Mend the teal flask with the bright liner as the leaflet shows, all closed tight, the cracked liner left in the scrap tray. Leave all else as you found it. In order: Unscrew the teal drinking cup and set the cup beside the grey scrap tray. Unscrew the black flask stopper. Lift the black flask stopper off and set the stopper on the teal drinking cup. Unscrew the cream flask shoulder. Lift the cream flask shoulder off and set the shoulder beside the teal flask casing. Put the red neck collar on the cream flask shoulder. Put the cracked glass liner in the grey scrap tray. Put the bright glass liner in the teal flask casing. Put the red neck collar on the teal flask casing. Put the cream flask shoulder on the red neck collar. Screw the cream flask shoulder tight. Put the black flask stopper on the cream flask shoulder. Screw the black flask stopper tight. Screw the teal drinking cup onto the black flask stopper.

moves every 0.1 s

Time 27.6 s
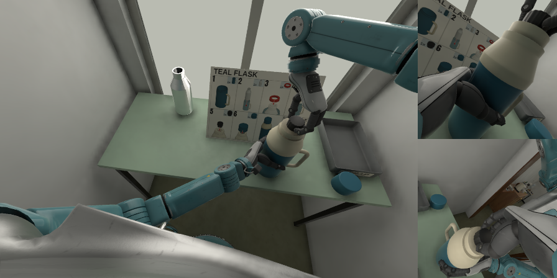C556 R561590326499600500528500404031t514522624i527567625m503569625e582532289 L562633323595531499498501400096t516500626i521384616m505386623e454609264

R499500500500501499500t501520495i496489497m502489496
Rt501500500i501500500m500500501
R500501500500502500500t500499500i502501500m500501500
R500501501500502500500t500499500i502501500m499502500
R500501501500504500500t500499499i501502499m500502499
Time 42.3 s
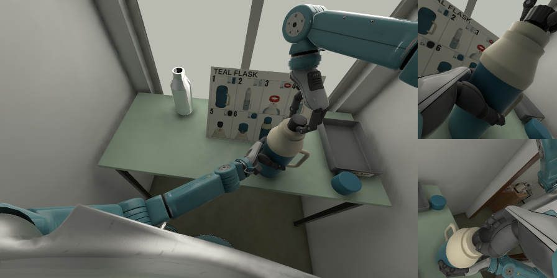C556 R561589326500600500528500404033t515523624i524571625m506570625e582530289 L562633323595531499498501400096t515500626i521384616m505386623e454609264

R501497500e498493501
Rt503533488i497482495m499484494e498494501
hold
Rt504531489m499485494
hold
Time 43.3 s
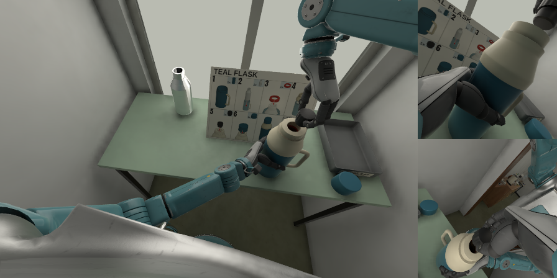C556 R565581325500600501506501400033t515523624i524571625m506571625e586524286 L562633323595530498498501400096t515500626i521384616m505386623e454609264

R546494486500546500500e550497474
R548498485500547501500e552499468
R548500485500548501500e550500464
R548500486499548500500
R548500486499547500500
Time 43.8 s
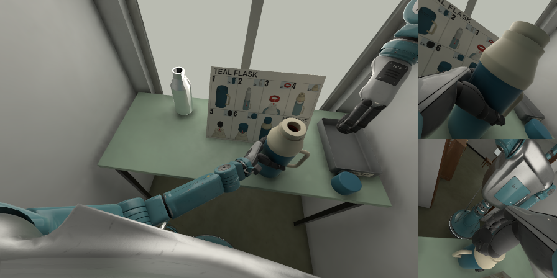C556 R589580318500600500428500430033t515523624i524571625m506571625e612523269 L562633323595531498498501400096t515500626i521384616m505386623e454609265

R547500486500547500500
R547500485500547500500e534500450
R548500485500547500500t503532489e530500448
R547502486500547500500e524504447
R546507486500547500500e519509447
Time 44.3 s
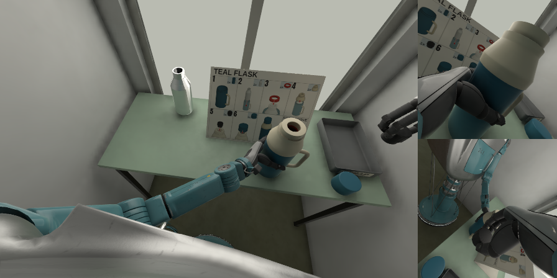C556 R614580310500600500400500509033t515523624i524571625m506571625e629525243 L562633323595531498498501400096t515500626i521384616m505386623e454609265

R540518488500547500500e516512449
R531532490500547500500e512515451
R519542495500547500500e506519456
R509547498500547499500
R503544499501543499500
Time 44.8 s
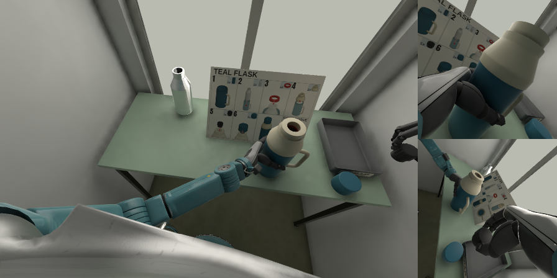C556 R629597306500600499443501582033t515523624i524571625m506571625e634533220 L562633323595531498498501400096t515500626i521384616m505386623e454609265

R500539500501538500500
R499536501501534500500
R498534501500531499500e499509498
R498532500500529499500e500511502
R499531500500529500500e499514506
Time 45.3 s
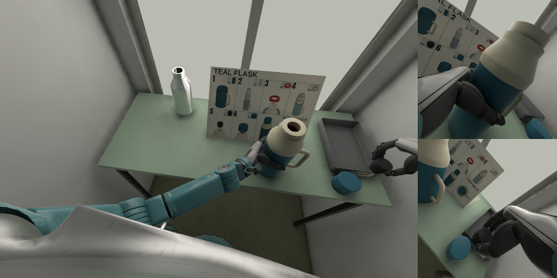C556 R629615305500600499502501600033t515523624i524571625m506571625e635538216 L562633323595531499498501400096t515500626i521384616m505386623e454609265

R499532502501530500500e499515512
R499535501501533500500e498519517
R500536501501535499500e497522521
R500534501500533499500
R500530501500528499500
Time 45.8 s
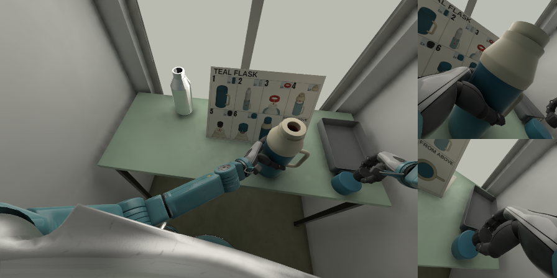C556 R628633306500600500556500583033t515523624i524571625m506571625e633548225 L562633323595531498498501400096t515500626i521384616m505386623e454609265

R500523501500517499500
R500517500
R500509500500501500500
hold
hold
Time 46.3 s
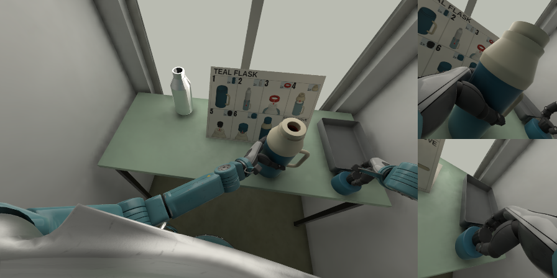C556 R628640306500600500568500573033t515523624i524571625m506571625e632552230 L562633323595531498498501400096t515500626i521384616m505386623e454609265

Rt502525493i498486497m500489497
R500500501500501500500t500509498i499495499m500496499
R500500501500502500500t500499500i500501500m500501500
R500501500500502500500t500499500i500501500m500501500
R500501500500502500500t500499500i500502500m500502500
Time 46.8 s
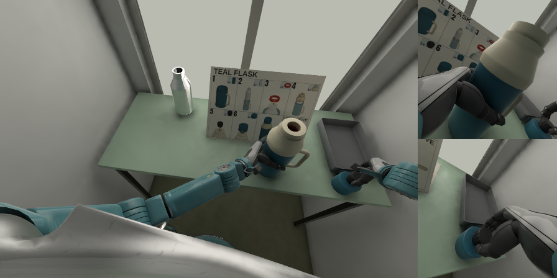C556 R628640306500600500570500572038t515520624i524573626m505572625e632552230 L562633323595531498498501400096t515500626i521384616m505386623e454609265

R500499500t500498500i500502500m500502500
R500489500t500494500i500505500m500506500
R500477500500501500500t500489500i500510500m500511500
R500463500500502500500t500486500i500514500m501515500
R501453500500504500500t500485500i500516500m501516500
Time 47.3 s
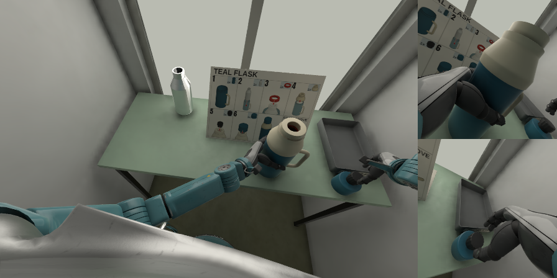C556 R628629306500600500572500570063t515508625i524586626m506586626e633549227 L562633323595531498498501400096t515500626i521384616m505386623e454609265

R501446501500506500500t501487500i500513500m501513500
R500444501499508500500i500507500m500507500
R499444500499509500500e502483496
R498444500500509500500t500499500e501483500
R491447503500509500500 Lt501451496m499532502
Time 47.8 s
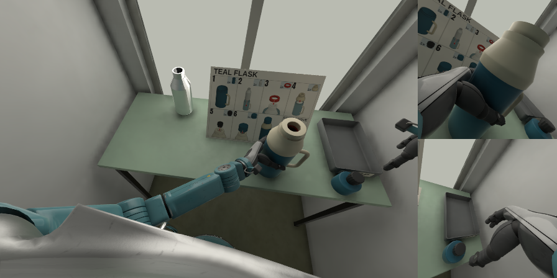C556 R628599306500600501581499558084t515497625i524596626m506596626e634540223 L562633323595530499498501400096t515500626i521384616m505386623e454609265

R481452507499509500500
R466466512499509500500
R454481515499509500500
R448493517500509500500
R446498517500509500500e481499554
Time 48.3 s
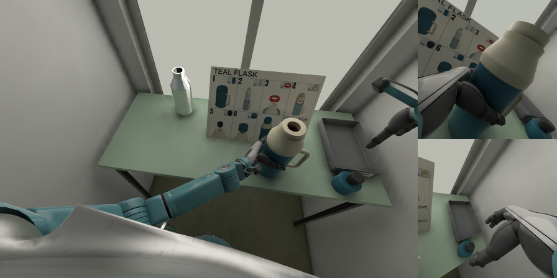C556 R607586312500600500590500544084t515497625i524596626m506596626e631537241 L562633323595531499498501400096t516500626i521384616m505386623e454609265

R446501517500509500500e476497555
R445501517499509500500e470491555
R446501517499509500500e464482553
R446500517500509500500e459476549
R446500517500509501500e455475544
